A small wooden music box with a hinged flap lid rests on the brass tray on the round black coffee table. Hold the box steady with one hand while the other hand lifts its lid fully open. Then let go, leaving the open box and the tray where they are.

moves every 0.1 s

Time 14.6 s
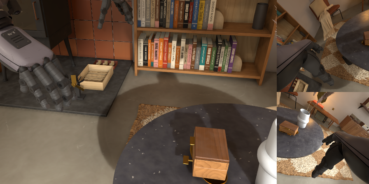C531 R457569365507600502590495457096t515488623i526605624m505606625r484606622l460602603e358542401 L483570487502600499412501453096t515512623i526395624m505394625r484394622l460398603e385539507

hold
B503503497
B512510489
B524520478
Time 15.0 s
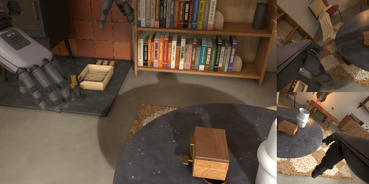C531 R457569364507600502589495455096t515488623i526605624m505606625r484606622l460602603e359542402 L486570486502600499411501455096t515512623i526395624m505394625r484394622l460398603e387539507

B534528469
B542534463
B545536460
B544535461
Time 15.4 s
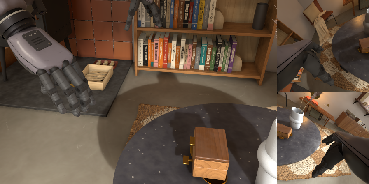C531 R469569362507600502584495446096t515488623i526605624m505606625r484606622l460602603e373542409 L510569480502600499406502465096t515512623i526395624m505394625r484394622l460398603e412539511

B539532464
B531526471
B516516481
B504506491
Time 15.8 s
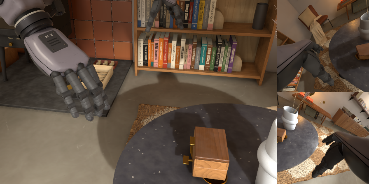C531 R475568359508600501579495439096t515488623i526605624m505606625r484606622l460602603e384542414 L525569473502600499404502472096t515512623i526395624m505394625r484394622l460398603e432539512

hold
hold
hold
hold
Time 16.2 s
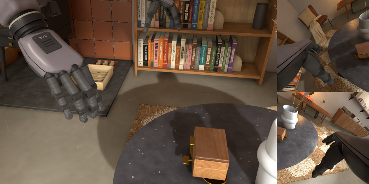C531 R473569359507600501579495439096t515488623i526605624m505606625r484606622l460602603e383542414 L523569473502600499404502472096t515512623i526395624m505394625r484394622l460398603e431539512

hold
hold
hold
hold
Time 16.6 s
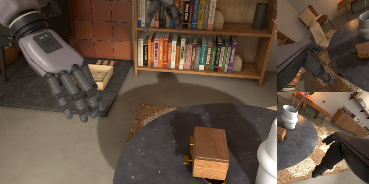C531 R473569359507600501579495439096t515488623i526605624m505606625r484606622l460602603e383542414 L523570473502600499404501472096t515512623i526395624m505394625r484394622l460398603e431539512

hold
Lt500503499i500496498m500498499
Lt500511495i502486492m500491495r500495498l500498499
Lt500519489i502479486m500485490r499487492l498492494
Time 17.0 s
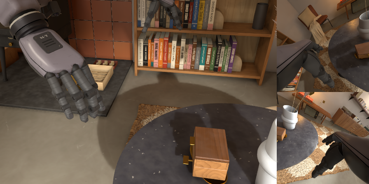C531 R473569359507600501579495439096t515488623i526605624m505606625r484606622l460602603e383542414 L523570473502600499404501472096t515519620i527389622m505389622r484391621l460397603e431539512

Lt500521486i503478484m500479484r498478485l496484487
Lt500515489i502485486m500485488r498479483l496482484
Lt500508493m500491492l496484483
Li501496496m500494495
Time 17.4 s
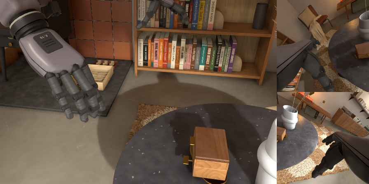C531 R473569359507600501579495439096t515488623i526605624m505606625r484606622l460602603e383542414 L523570473502600499404501472096t515537607i529369606m505371608r481368603l456378586e431539512

Li500498498r500498498l499495494
Lr500499499
Rt514509502i501506498m500502500
Rt545536498i502518491m500514497r499507498l500502499
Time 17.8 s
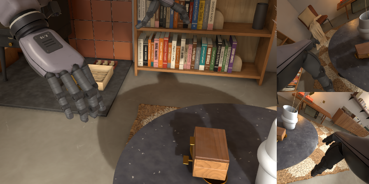C531 R473569359507600501579495439096t523493625i526608623m505608625r484606622l460602603e383542414 L523570473502600499404501472096t515538607i529367605m505367606r481367602l455375582e431539512

Rt559566481i503527484m500523494r498516493l499504497
Rt542586461i504530477m500535485r497531482l497511491
Rt502582453i502519483m500529483r497525485l496518484
Rt480554468i501509491m500519487r498520484l496516486
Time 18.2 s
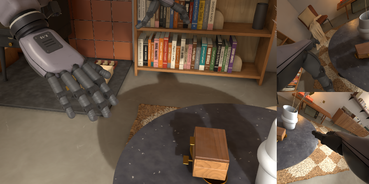C531 R473569359507600501579495439039t574589581i530639601m505645609r481637605l457615594e383542414 L523570473502600499404501472096t515538607i529367605m505367606r481367602l455375581e431539512

Ri501505494m500511490r499509491l498509491
Rr499506494l499503496
Rt494503499 Li500503502m500501501r500501501l500501501
R502500504500497499500r500501499l499502497 L500500497498499497500t500496503i499506505m500505504r501505505l501504505
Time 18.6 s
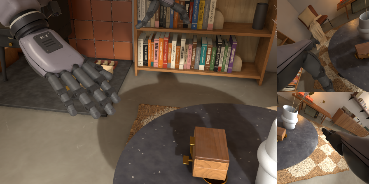C531 R473569359507600501580495440030t557603575i530643597m505653602r480645598l456620588e383542414 L523569473502600499404502472096t515537607i529369606m505368606r481367602l455376582e431539512

R505500509501494498500 L501501493496497494500i499506505m500505505
R507501514501492498500 L502502489494494491500t500496503i499505504m500505504r501505505
R509501515501490497500 L503502487492492487500i500501500m500499500l501502503
R510500515501489497500 L505500488492492485500t500494504i500502502m500501500
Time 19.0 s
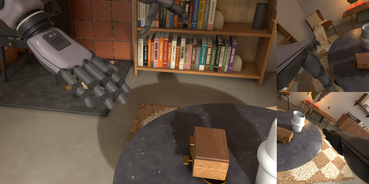C531 R476569365511599503587492451029t555604574i530643597m505653602r480645597l456622585e383542416 L525570468518598490408513463096t515533610i528374610m505372610r482373608l456379587e426541510

R510500515501490497500 L506500491492493484500t500500499i500499500m500499500l500500501
R511500515501490496500 L509498493492493483500t500497502i500502501m500502501r500501500l500501501
R511501514501489496500 L510497495492493483500t500502499i500500501m500502502
R510501513500489496500 L511496497492495483500
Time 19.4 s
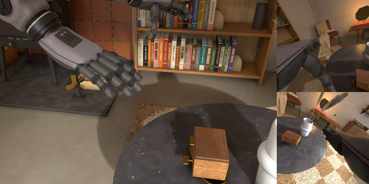C531 R481569371515599506593488465029t555604574i530643597m505653602r480645597l456622585e384542417 L530568465543589482418530451096t515531611i528375611m505373611r482374608l457381590e420542506

R510501512500490496500 L512496497492496483500
R510501513500490496500 L513495498492497482500
R511501512500490496500 L514494498493499482500
R511501512500490496500 L515493497493501482500
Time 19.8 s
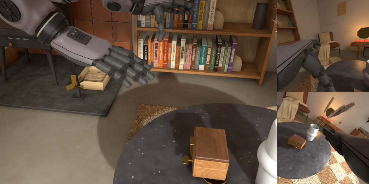C531 R486570377519598508596483480029t555604574i530643597m505653602r480645597l456622585e385541418 L537565464564572475429544445096t515533610i528374612m505374612r482374608l457382590e417543506

R510502512500490496500 L515492496493504482500i500500499
R511502512499490495500 L514492494493506483500
R511501512499490495500 L513492492493509484500
R511501512500490495500 L513492490493511485500
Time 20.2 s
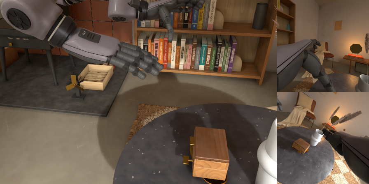C531 R491570382524596510597476495029t555604574i530643597m505653602r480645597l456622585e387541417 L543561460576551460435555448096t515533610i528375611m505374612r482374608l457382590e418543506

R512501512500490495500 L513493489493513488500
R512502512499491495500 L512494487494515491500
R511503512499491495500 L511495487495517493500
R511502513499491494500 L510498488496518497500
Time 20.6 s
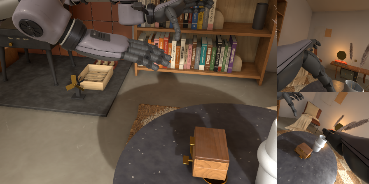C531 R496571388530595513595469509029t555604574i530643597m505653602r480645597l456622585e389540417 L548559454570538439431560459096t515533610i528375611m505374612r482374608l457382590e424541507

R511502512500491494500 L510500488496518501500
R509501510500493495500 L508502492497514502500e514494499
R506501507500496497500 L505501495499509503500e505496488
R503501505500497498500 L502501495500506504500e503496488
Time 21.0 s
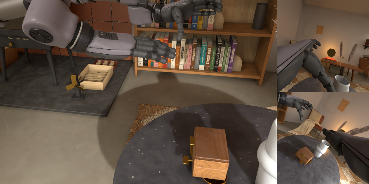C531 R500571392535593515591463517029t555604574i530643597m505653602r480645597l456622585e390539416 L550559450555538426422556471096t515533610i528375611m505374612r482374608l457382590e430539506

R502501504500497498500 L503501496500504504500
R504501505500497497500 L504501497500504503500
R505500506500497497500 L504501497500505503500
R506501509500496496500 L507502495500508507500
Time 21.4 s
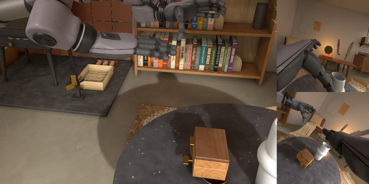C531 R501572394538591517589459522029t555604574i530643597m505653602r480645597l456622585e391539416 L552560448547541422417551477096t515533610i528375611m505374612r482374608l457382590e433538505

R509501514500493494500 L510503494501510512500
R512501517500492493500 L513500494502509515500
R513500518500493492500 L514498494503507517500
R512501520501493492500 L515494493504505518500
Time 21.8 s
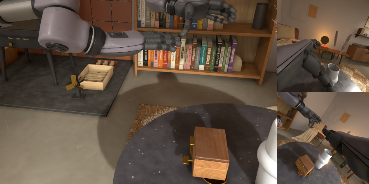C531 R506572402545587521581450531029t555604574i530643597m505653602r480645597l456622585e393538417 L556560445526552419406531490096t515533610i528375611m505374612r482374608l457382590e442533503

R511501522501493491500 L515490493504503519500
R510499521501494492500 L514486493503500517500
R508499517502496494500 L512485494503499514500
R504500510501498496500 L507490496502499508500
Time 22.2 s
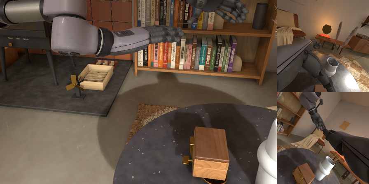C531 R511572410552581526573442536029t555604574i530643597m505653602r480645597l456622585e396537418 L561554442512560421401509491096t515533610i528375611m505374612r482374608l457382590e451525499

hold
R499500501
R499500500 L499500500
hold
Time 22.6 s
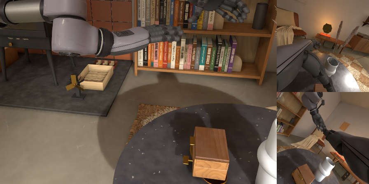C531 R511572410553581526572441536029t555604574i530643597m505653602r480645597l456622585e395537418 L561554442512560421401508491096t515533610i528375611m505374612r482374608l457382590e452524498

R500501500 L500501500
R500504500e500504499 L500504500e500505500
R500508500e501509499 L500508500e500509500
R500512500e500513499 L500512500e500513500
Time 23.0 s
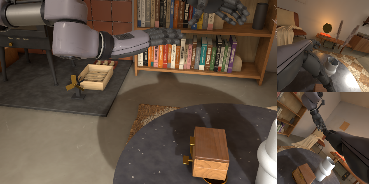C531 R511574410553581526572441536029t555604574i530643597m505653602r480645597l456622585e396539418 L561557442512560421401508491096t515533610i528375611m505374612r482374608l457382590e452526498

R500514500e500515499 L500514500e500515500
R500518500e500518499 L500518500e500518500
R500521500e500520499 L500522500e500520500
R500524500e500520498 L500524500e500520500
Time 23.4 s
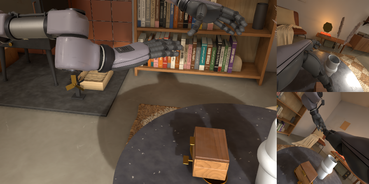C531 R511583410553581526572441536029t555604574i530643597m505653602r480645597l456622585e396546418 L561565442512560421401509491096t515533610i528375611m505374612r482374608l457382590e452533498

R500525500e500520498 L500525500e501520500
R500522500e500520498 L500522500e500520500
R499522500e500521499 L500521501e500521500
R499520500e500520499 L500520501e500520500
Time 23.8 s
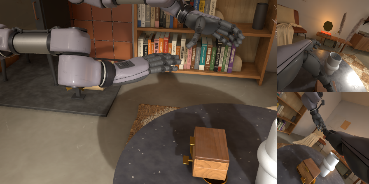C531 R511593410553581526572441536029t555604574i530643597m505653602r480645597l456622585e396555418 L561575442512560421401509491096t515533610i528375611m505374612r482374608l457382590e452542498

R500520500e500520499 L500520500e500520500
R500519500e501520499 L500519500e500520500
R500519500e500520499 L500518499e500520500
R500520500e500520499 L500520500e500520500
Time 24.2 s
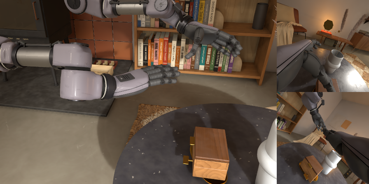C531 R511601410553581526572441536029t555604574i530643597m505653602r480645597l456622585e396563418 L561583442512560421401509491096t515533610i528375611m505374612r482374608l457382590e452550498

R500520500e501520499 L500520500e500520500
R500520500e500521499 L500520500e500521500
R500520500e500521499 L500520500e500521500
R500521500e500521499 L500521500e500521500
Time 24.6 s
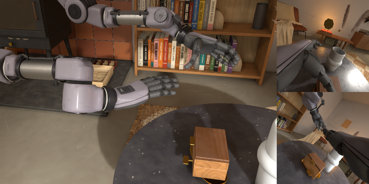C531 R511610410553581526572441536029t555604574i530643597m505653602r480645597l456622585e396572418 L561592442512560421401509491096t515533610i528375611m505374612r482374608l457382590e452559498

R500520500e500521499 L500521500e500521500
R500519500e500520500 L500519500e500520500
R500519500e500520500 L500519500e500520500
R500520500e500520499 L500519500e500520500
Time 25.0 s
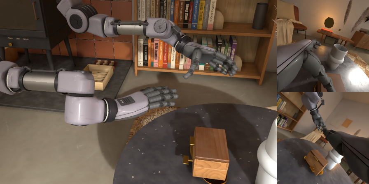C531 R511618410553581526572441536029t555604574i530643597m505653602r480645597l456622585e396581418 L561601442512560421401509491096t515533610i528375611m505374612r482374608l457382590e452568498

R500522500e500521499 L500522500e500520500
R500521500e500520499 L500521500e500520500
R500520500e500521499 L500521500e500521500
R500519500e500521500 L500519500e500521500
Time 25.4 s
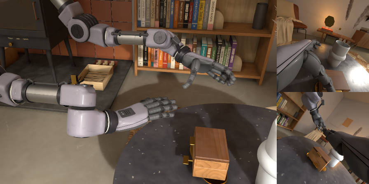C531 R511628410553581526572441536029t555604574i530643597m505653602r480645597l456622585e396590418 L561610442512560421401509491096t515533610i528375611m505374612r482374608l457382590e452577498

R500520501e500520499 L500520500e500520500
R500520501e500520499 L500520500e500520500
R500521500e500520499 L500521500e500520500
R500520500e500520499 L500520500e500520500
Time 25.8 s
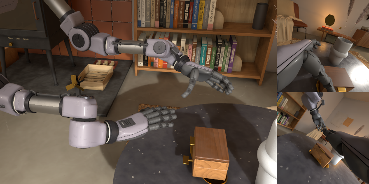C531 R511636410553581526572441536029t555604574i530643597m505653602r480645597l456622585e396598418 L561619442512560421401508491096t515533610i528375611m505374612r482374608l457382590e452586498

R500520500e500520499 L500520500e500520500
R500520500e500520499 L500520500e500520500
R500518500e500520499 L500518500e500520500
R500519500e500520499 L500519500e500520500
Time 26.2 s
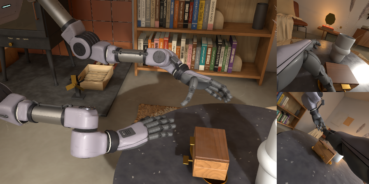C531 R511645410553581526572441536029t555604574i530643597m505653602r480645597l456622585e396607418 L561627442512560421401509491096t515533610i528375611m505374612r482374608l457382590e452594498

R500521500e500520499 L500521500e500520500
R500520500e500520499 L500520500e500520500
R500519500e500520499 L500519500e500520500
R500519500e500521499 L500520500e500520500
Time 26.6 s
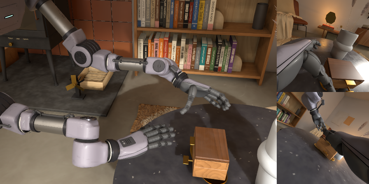C531 R511653410553581526572441536029t555604574i530643597m505653602r480645597l456622585e396615418 L561636442512560421401509491096t515533610i528375611m505374612r482374608l457382590e452603498

R500521500e500521499 L500521500e500521500
R500519500e500520499 L500519500e500520500
R500517500e500520500 L500517500e500520500
R500514500e500520501 L500514500e500520500
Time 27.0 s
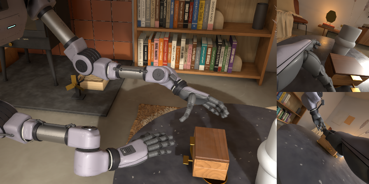C531 R511661410553581526572441536029t555604574i530643597m505653602r480645597l456622585e396624418 L561644442512560421401509491096t515533610i528375611m505374612r482374608l457382590e452612498

R500511500e500515500 L500510500e500515500
R500506500e500508500 L500506500e500508500
R500502500
R500501500
L500501500
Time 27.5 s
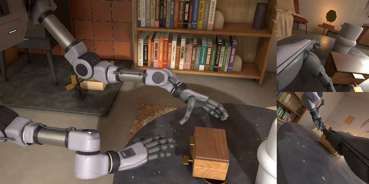C531 R511663410553581526572441536029t555604574i530643597m505653602r480645597l456622585e395629418 L561646442512560421401509491096t515533610i528375611m505374612r482374608l457382590e452616498

hold
hold
R503502501 L500507494500501500500
R506503503500499500500 L500513487500502500500
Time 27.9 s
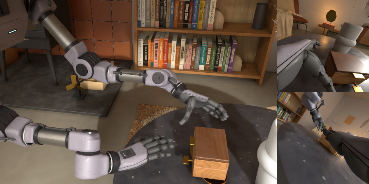C531 R511664410553581526573441536029t555604574i530643597m505653602r480645597l456622585e396628418 L561647441512560421401509491096t515533610i528375611m505374612r482374608l457382590e452615498

R509503504 L501517482500503500500
R510503503 L503517480
R509503503 L503516481500501501500
R507503503 L502514483
